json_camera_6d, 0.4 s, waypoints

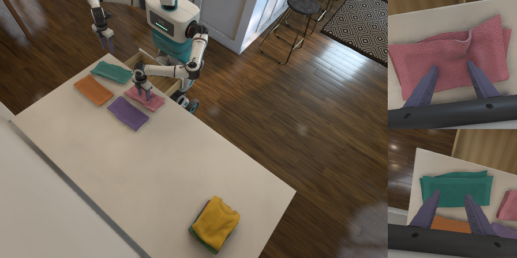R -556 -519 1528, -9 47 88, 84 51 -19, 53. L -330 -219 1565, -8 47 88, 78 58 -24, 62. Base. Camera 2128, 9 -47 -88
{"right": {"position": [-0.556, -0.519, 1.528], "rotation": [0.539, -0.717, 0.443, 0.837, 0.514, -0.187], "gripper": 0.053}, "left": {"position": [-0.330, -0.219, 1.565], "rotation": [0.624, -0.664, 0.412, 0.777, 0.582, -0.239], "gripper": 0.062}, "base": [0.000, 0.000, 0.000]}

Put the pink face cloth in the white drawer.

{"right": {"position": [-0.556, -0.519, 1.528], "rotation": [0.539, -0.717, 0.443, 0.837, 0.514, -0.187], "gripper": 0.053}, "left": {"position": [-0.329, -0.224, 1.556], "rotation": [0.624, -0.664, 0.413, 0.777, 0.585, -0.233], "gripper": 0.085}, "base": [0.000, 0.000, 0.000]}
